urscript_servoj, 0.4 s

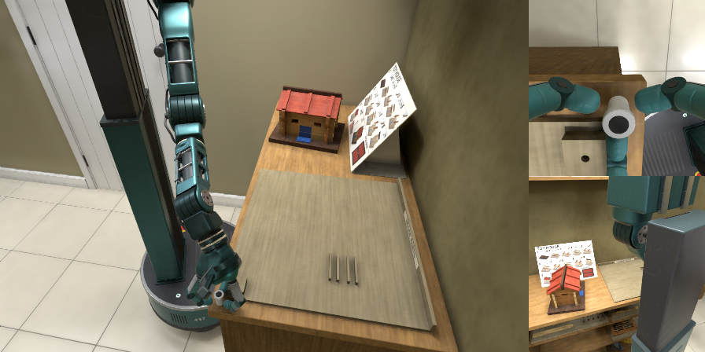R joints 88 38 41 32 -40 120, 130 -587 19, -7 -20 -98, -66 75 -10, 32, tips 0 -24 137, 21 12 136, -21 12 136. Torso joints 734. Base. Camera 171 -996 704, 12 77 -62, 99 -16 0
servoj([1.5308, 0.6695, 0.7071, 0.5605, -0.6995, 2.0956])
rq_move(200)
set_thumb([0.000, -0.024, 0.137])
set_index([0.021, 0.012, 0.136])
set_middle([-0.021, 0.012, 0.136])
set_torso([0.734])
set_base([0.000, 0.000, 0.0000])

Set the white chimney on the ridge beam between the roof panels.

servoj([1.5307, 0.6693, 0.7073, 0.5602, -0.6994, 2.0965])
rq_move(223)
set_thumb([0.000, -0.016, 0.137])
set_index([0.015, 0.009, 0.136])
set_middle([-0.015, 0.009, 0.136])
set_base([0.000, 0.000, -0.0001])
